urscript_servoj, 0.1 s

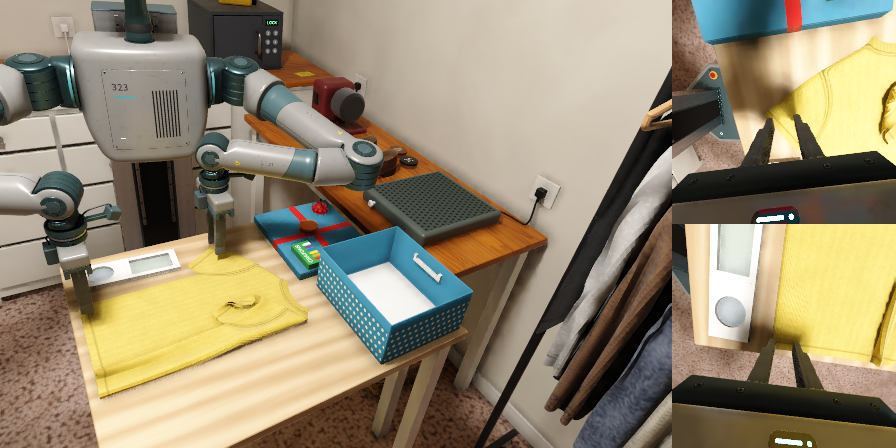R joints 85 42 -94 123 -98 86 -19, 494 -176 34, 0 0 -100, 98 18 0, 31. L joints 78 33 -90 143 78 -94 30, 360 118 35, 0 0 -100, 98 18 0, 37. Torso joints 623. Base. Camera 1313 -32 765, -74 37 -56, 37 92 12
servoj([1.4754, 0.7335, -1.6397, 2.1488, -1.7070, 1.5007, -0.3283]) # right
rq_move(193) # right
servoj([1.3541, 0.5788, -1.5715, 2.4979, 1.3609, -1.6431, 0.5196]) # left
rq_move(181) # left
set_torso([0.623])
set_base([0.000, 0.000, 0.0000])

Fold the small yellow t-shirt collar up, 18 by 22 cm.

servoj([1.4703, 0.7356, -1.6421, 2.1501, -1.7124, 1.4978, -0.3285]) # right
rq_move(199) # right
servoj([1.3468, 0.5776, -1.5770, 2.5079, 1.3515, -1.6447, 0.5308]) # left
rq_move(191) # left
set_base([0.000, 0.000, -0.0004])
